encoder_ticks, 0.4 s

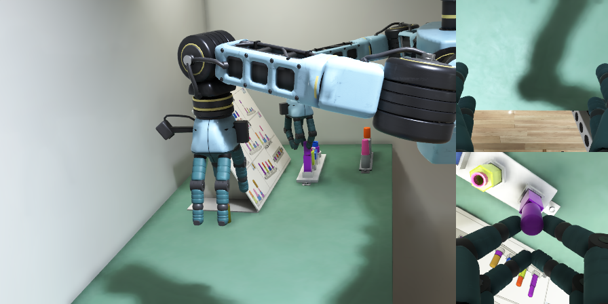R joints 76 81 -82 109 86 -85 -94, 421 -378 108, -1 1 -100, -55 84 1, 14, tips 18 -15 130, 19 15 130, -19 5 128, -19 -7 127. L joints 136 77 -124 105 102 -98 116, 425 394 249, 0 0 -100, 0 -100 0, 112, tips 19 66 131, 19 -66 131, -19 -66 131, -19 66 131. Torso joints 644. Base. Camera 170 1223 582, 27 -92 -29, -96 -25 -8
2911,2964,1113,3293,3031,1081,976,14,18,-15,130,19,15,130,-19,5,128,-19,-7,127,3591,2927,641,3240,3206,930,3363,112,19,66,131,19,-66,131,-19,-66,131,-19,66,131,644,0,0,2048

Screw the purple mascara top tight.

2888,2978,1137,3270,3030,1085,1600,0,18,-4,126,19,-2,123,-19,-2,124,-19,1,124,3591,2926,641,3240,3206,930,3363,112,19,66,131,19,-66,131,-19,-66,131,-19,66,131,644,0,0,2048
